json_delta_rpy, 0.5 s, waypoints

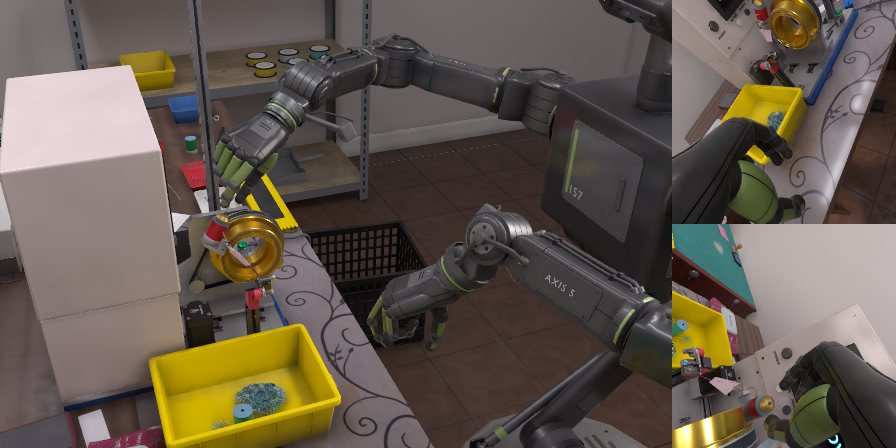R 640 -190 258, 51 -1 -86, 61 71 35, 19, tips 15 23 124, 15 70 125, 6 44 74, -10 40 66, -21 39 60. L 459 91 142, -1 0 -100, -81 58 0, 42, tips 15 -19 125, 24 -76 126, 6 -76 126, -10 -40 66, -21 -39 60. Camera 826 804 811, -29 -81 -52, -94 34 0

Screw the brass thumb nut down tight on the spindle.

{"right": {"position": {"x": 0.4, "y": 1.1, "z": 1.3}, "rotation": {"roll": -19.9, "pitch": 6.9, "yaw": 36.1}, "grip": 0.19, "thumb": {"thumb_x": 0.0, "thumb_y": 0.3, "thumb_z": 1.0}, "index": {"index_x": 0.0, "index_y": 0.9, "index_z": 0.2}, "middle": {"middle_x": 0.0, "middle_y": -0.2, "middle_z": 0.6}, "ring": {"ring_x": 0.0, "ring_y": 0.0, "ring_z": -0.6}, "little": {"little_x": -0.5, "little_y": 0.0, "little_z": 0.1}}, "left": {"position": {"x": -0.2, "y": 0.1, "z": 0.1}, "thumb": {"thumb_x": -0.1, "thumb_y": 0.5, "thumb_z": 0.0}, "index": {"index_x": 0.0, "index_y": -0.1, "index_z": 0.0}, "middle": {"middle_x": 0.0, "middle_y": 0.1, "middle_z": 0.0}, "ring": {"ring_x": 0.0, "ring_y": 0.0, "ring_z": -0.6}, "little": {"little_x": 0.0, "little_y": 0.3, "little_z": 0.1}}}
